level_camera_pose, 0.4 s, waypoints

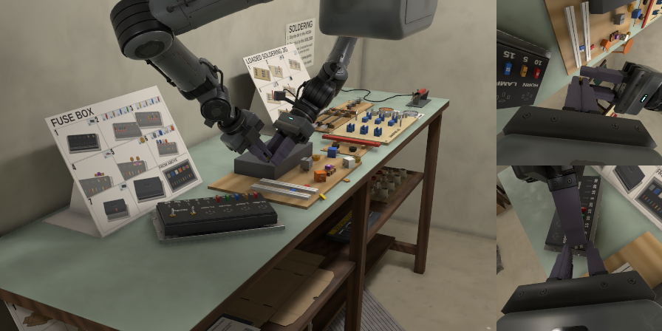R 64 514 1550, -57 71 -41, -58 0 81, 28. L 43 501 1535, 56 73 39, 59 -68 43, 5. Base. Camera 649, 0 33 95, 100 -1 0
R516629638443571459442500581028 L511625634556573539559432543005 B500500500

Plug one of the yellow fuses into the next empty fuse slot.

R520628640444573460445504584027 L508624632554575538561434543000
